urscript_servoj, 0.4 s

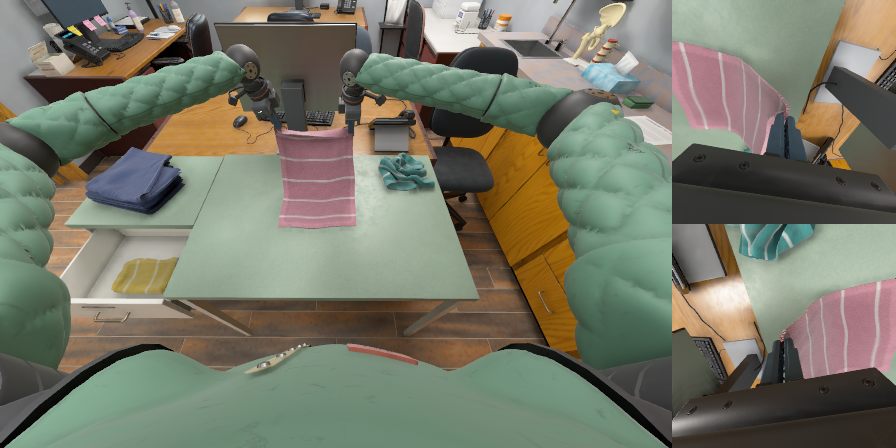R joints 84 30 -87 94 72 -84 -26, 872 -52 1052, 24 0 -97, -97 0 -24, 4. L joints 80 46 -80 97 80 -75 -42, 880 205 1063, 24 -21 -95, 97 -1 24, 3. Torso joints 760. Base. Head 0 54. Camera 140 2 1508, 57 0 -82, 0 -100 0
servoj([1.4667, 0.5307, -1.5135, 1.6449, 1.2500, -1.4702, -0.4463]) # right
rq_move(246) # right
servoj([1.3956, 0.8001, -1.3990, 1.6870, 1.3984, -1.3067, -0.7262]) # left
rq_move(249) # left
set_torso([0.760])
set_base([0.000, 0.000, 0.0000])
set_head([-0.0016, 0.9486])

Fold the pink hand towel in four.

servoj([1.4379, 0.4960, -1.5245, 1.5436, 1.2255, -1.4225, -0.5020]) # right
rq_move(255) # right
servoj([1.3787, 0.7531, -1.4213, 1.5844, 1.3870, -1.2620, -0.7785]) # left
rq_move(255) # left
set_torso([0.761])
set_base([0.000, 0.000, -0.0002])
